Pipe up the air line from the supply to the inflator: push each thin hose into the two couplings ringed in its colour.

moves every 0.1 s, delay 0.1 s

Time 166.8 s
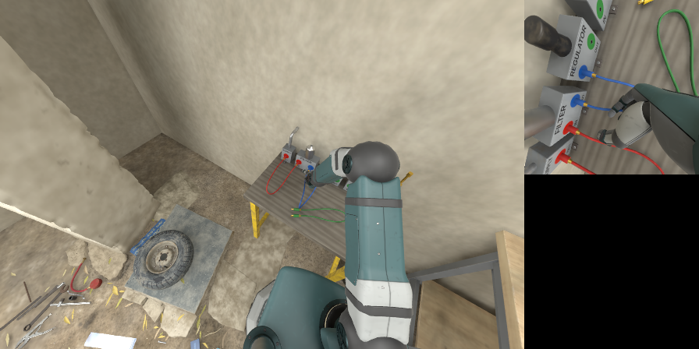C552 R559688394471542586544586473018t515524624i515570625m506543574e556568308

hold
hold
Rt500496501i500505501
Rt499485502i499517502
Rt500473501i500527500
Rt500470498i500528497
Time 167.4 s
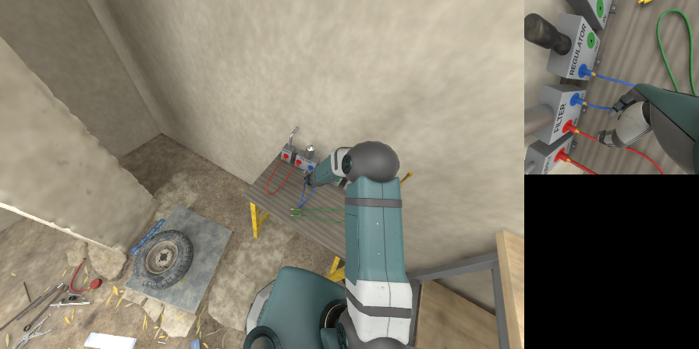C552 R559688394471542586544586473032t515515626i515581627m506544574e556568308

Rt501478497i501519497
Ri500511498
Rt500495499i500507498
R500500499
Ri500505498
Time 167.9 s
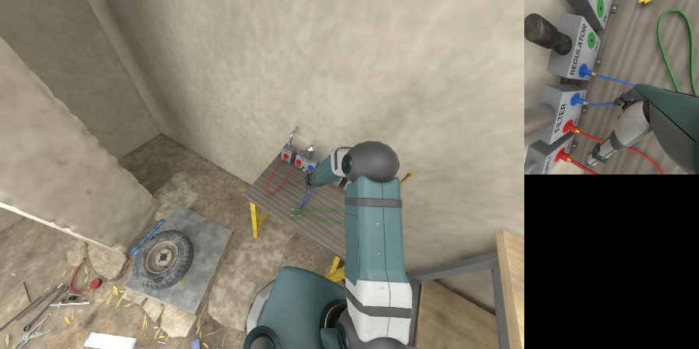C552 R559688394471542586544586473071t515488623i516604624m506544574e556568308

hold
R501499499500499499500t500505501i499496501
R508492493500494495500t500511501i499487501
R517485487500488490500t500514501i500488501
R525482480500482485500t500512497i500491498
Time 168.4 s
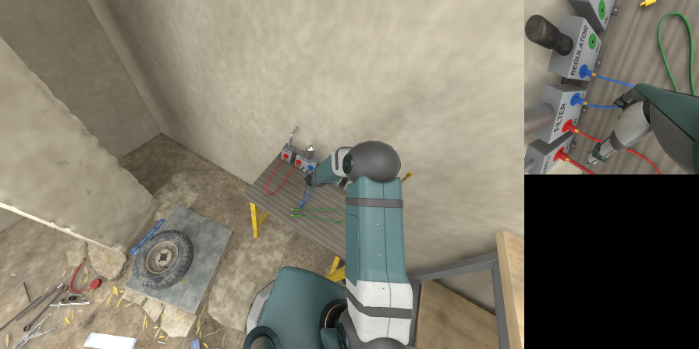C552 R561686392468543584549584476058t515496624i515595626m506544574e558565306

R530482477499478481500t500511492i500491489
R531488476499476479500t500513484i500488483
R531494476498476479500t501510485i501490484
R531497476498476479500t501511490i501491492
R530498476497476479500t501511496i501490498
